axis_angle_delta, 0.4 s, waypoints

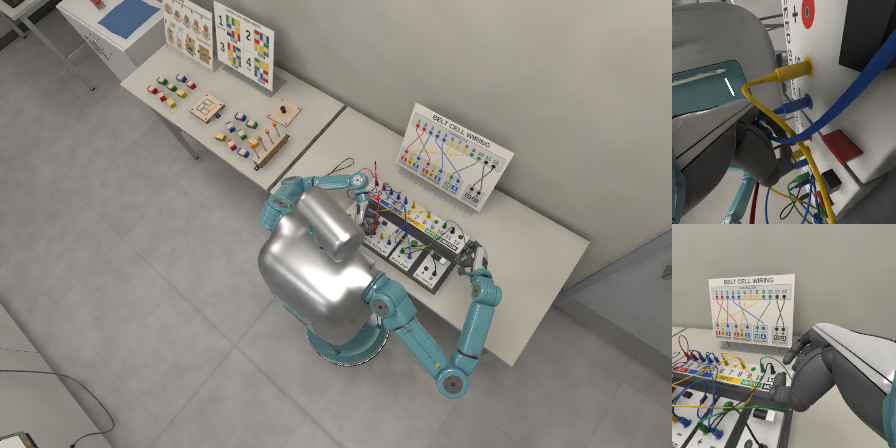R 375 -323 1062, 7 71 -70, 100 -9 0, 9, tips 17 30 106, 18 64 108, 7 44 75. L 314 1 895, 0 -85 -52, 100 0 0, 0, tips 18 -38 105, 21 -54 107, 6 -44 63. Base. Camera -136 -397 2387, 23 34 -91, 62 -77 -13

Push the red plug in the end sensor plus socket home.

right position: 0.1 0.0 0.0; rotation: 0.61 0.79 0.01 0.1; gripper: 0.9; thumb: 0.0 0.0 0.0; middle: 0.0 0.0 0.0
left position: 0.1 0.1 -0.3; rotation: 1.00 0.00 0.00 0.7; thumb: 0.0 -0.9 -0.5; index: 0.0 1.0 -0.6; middle: 0.0 -0.1 0.0
